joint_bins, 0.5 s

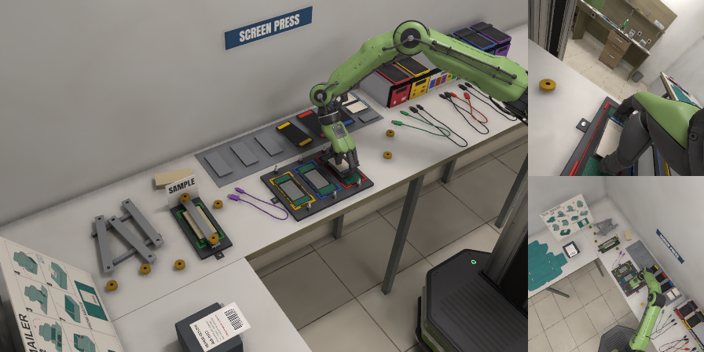R joints -55 125 70 69 49, 443 -441 34, 1 2 -100, 3 100 2, 73, tips 15 2 124, 24 89 125, 6 90 125, -10 41 59. Torso joints 565. Base. Camera 1258 428 1128, -37 -61 -70, -85 53 -1

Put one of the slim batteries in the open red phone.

127 128 129 126 127 154 128 125 128 129 131 128 128 129 128 128 128 128 128 128 128 128
